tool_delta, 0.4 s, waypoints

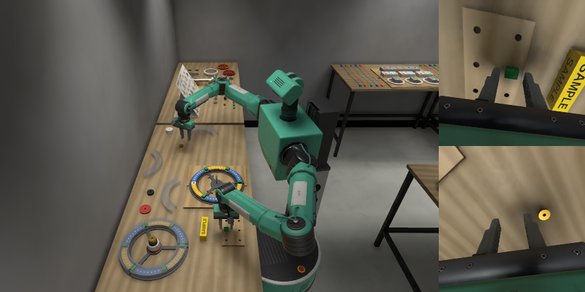R -211 978 1469, 0 100 0, -90 0 43, 37. L 22 1062 867, 0 100 0, -100 0 1, 37. Base. Camera 1104, 0 58 82, 100 1 0

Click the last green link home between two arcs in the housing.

R500500500 L500500515500499500500 B500500500
